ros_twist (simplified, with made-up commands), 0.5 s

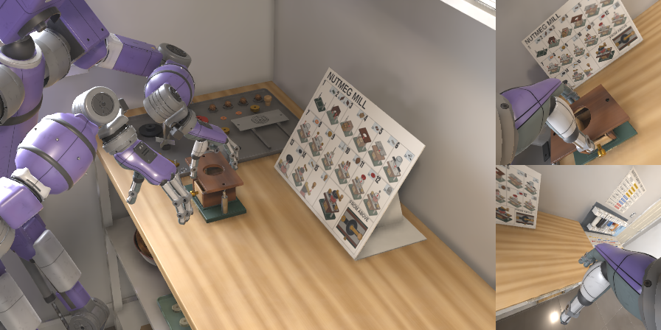R 457 -154 264, 0 0 -100, 100 0 0, 96, tips 15 -12 123, 21 106 124, 4 106 125, -13 107 122. L 396 237 98, 2 1 -100, -72 -69 -3, 87, tips 15 4 124, 23 -98 126, 6 -98 125, -10 -43 56. Base. Camera 1050 -1220 1120, -31 79 -54, 93 36 0

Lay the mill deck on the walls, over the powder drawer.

right_twist: {linear: {x: 0.000, y: 0.000, z: 0.000}, angular: {x: 0.00, y: 0.00, z: 0.00}}
right_gripper: {position: 0.096}
right_thumb: {thumb_x: 0.000, thumb_y: 0.000, thumb_z: 0.000}
right_index: {index_x: 0.000, index_y: 0.000, index_z: 0.000}
right_middle: {middle_x: 0.000, middle_y: 0.000, middle_z: 0.000}
right_ring: {ring_x: 0.000, ring_y: 0.000, ring_z: 0.000}
left_twist: {linear: {x: -0.002, y: 0.000, z: -0.009}, angular: {x: 0.00, y: 0.00, z: 0.00}}
left_gripper: {position: 0.072}
left_thumb: {thumb_x: 0.000, thumb_y: 0.000, thumb_z: 0.000}
left_index: {index_x: 0.000, index_y: 0.000, index_z: 0.000}
left_middle: {middle_x: 0.000, middle_y: 0.000, middle_z: 0.000}
left_ring: {ring_x: 0.000, ring_y: 0.000, ring_z: 0.000}
cmd_vel: {linear: {x: 0.000, y: 0.000}, angular: {z: 0.000}}
